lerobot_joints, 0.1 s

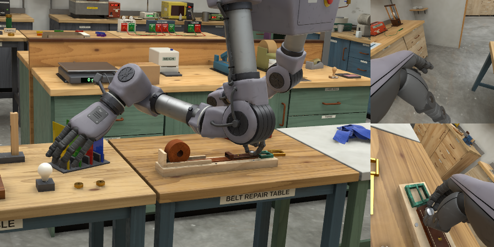R joints 12 15 57 5 -105 163, 302 -457 57, -1 0 -100, -99 -14 1, 19, tips 15 29 124, 22 63 125, 5 62 126, -11 40 66, -27 37 59. L joints -23 6 119 -38 -80 115, 328 412 248, 48 9 -87, 17 -98 0, 96, tips 15 12 123, 26 -105 124, 5 -106 125, -16 -106 122, -40 -102 103. Torso joints 723. Base. Camera -661 1327 682, 56 -79 -26, -80 -59 6
{"right_j1.pos": 11.5, "right_j2.pos": 15.4, "right_j3.pos": 56.8, "right_j4.pos": 5.4, "right_j5.pos": -105.3, "right_j6.pos": 163.3, "right_grip.pos": 20, "right_thumb_x.pos": 15.0, "right_thumb_y.pos": 28.9, "right_thumb_z.pos": 124.3, "right_index_x.pos": 21.9, "right_index_y.pos": 63.1, "right_index_z.pos": 125.1, "right_middle_x.pos": 5.0, "right_middle_y.pos": 62.3, "right_middle_z.pos": 125.5, "right_ring_x.pos": -11.3, "right_ring_y.pos": 40.0, "right_ring_z.pos": 66.2, "right_little_x.pos": -27.0, "right_little_y.pos": 37.3, "right_little_z.pos": 59.3, "left_j1.pos": -23.4, "left_j2.pos": 5.6, "left_j3.pos": 118.9, "left_j4.pos": -38.1, "left_j5.pos": -79.6, "left_j6.pos": 114.6, "left_grip.pos": 100, "left_thumb_x.pos": 15.0, "left_thumb_y.pos": 12.0, "left_thumb_z.pos": 123.1, "left_index_x.pos": 25.9, "left_index_y.pos": -105.4, "left_index_z.pos": 124.4, "left_middle_x.pos": 5.0, "left_middle_y.pos": -106.2, "left_middle_z.pos": 125.3, "left_ring_x.pos": -16.1, "left_ring_y.pos": -106.4, "left_ring_z.pos": 121.7, "left_little_x.pos": -39.7, "left_little_y.pos": -102.0, "left_little_z.pos": 103.2, "t1.pos": 722.6, "forward.pos": 0.0, "left.pos": 0.0, "turn_left.pos": 0.0}

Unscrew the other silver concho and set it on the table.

{"right_j1.pos": 10.6, "right_j2.pos": 14.9, "right_j3.pos": 58.1, "right_j4.pos": 3.4, "right_j5.pos": -104.6, "right_j6.pos": 160.1, "right_grip.pos": 4, "right_thumb_x.pos": 15.0, "right_thumb_y.pos": 30.4, "right_thumb_z.pos": 124.0, "right_index_x.pos": 22.0, "right_index_y.pos": 60.1, "right_index_z.pos": 125.0, "right_middle_x.pos": 5.0, "right_middle_y.pos": 61.6, "right_middle_z.pos": 125.2, "right_ring_x.pos": -11.4, "right_ring_y.pos": 39.8, "right_ring_z.pos": 65.6, "right_little_x.pos": -27.3, "right_little_y.pos": 37.5, "right_little_z.pos": 59.1, "left_j1.pos": -23.4, "left_j2.pos": 5.6, "left_j3.pos": 118.9, "left_j4.pos": -38.1, "left_j5.pos": -79.6, "left_j6.pos": 114.6, "left_grip.pos": 100, "left_thumb_x.pos": 15.0, "left_thumb_y.pos": 11.9, "left_thumb_z.pos": 123.1, "left_index_x.pos": 25.9, "left_index_y.pos": -105.4, "left_index_z.pos": 124.4, "left_middle_x.pos": 5.0, "left_middle_y.pos": -106.2, "left_middle_z.pos": 125.3, "left_ring_x.pos": -16.1, "left_ring_y.pos": -106.4, "left_ring_z.pos": 121.7, "left_little_x.pos": -39.7, "left_little_y.pos": -102.0, "left_little_z.pos": 103.2, "t1.pos": 722.6, "forward.pos": 0.0, "left.pos": 0.1, "turn_left.pos": 0.0}
